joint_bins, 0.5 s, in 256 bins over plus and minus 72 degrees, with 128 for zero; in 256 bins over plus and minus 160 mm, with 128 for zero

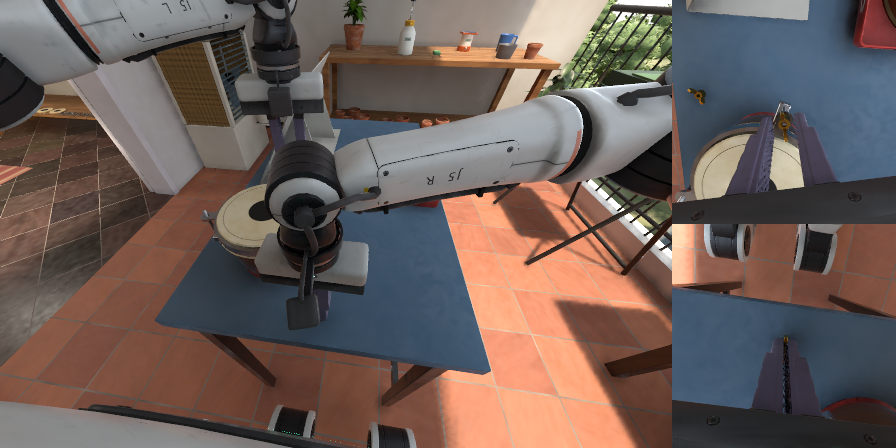R joints 104 2 -96 107 -78 80 -77, 303 60 29, 0 0 -100, 0 100 0, 3. L joints 112 26 -98 73 -71 97 -120, 534 152 150, 0 0 -100, 22 -98 0, 24. Torso joints 215. Base. Head 8 46. Camera 150 11 405, 69 10 -72, 14 -99 0

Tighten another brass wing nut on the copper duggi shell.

128 128 128 128 128 128 128 0 128 128 128 128 128 128 129 90 128 128 128 128 128 128
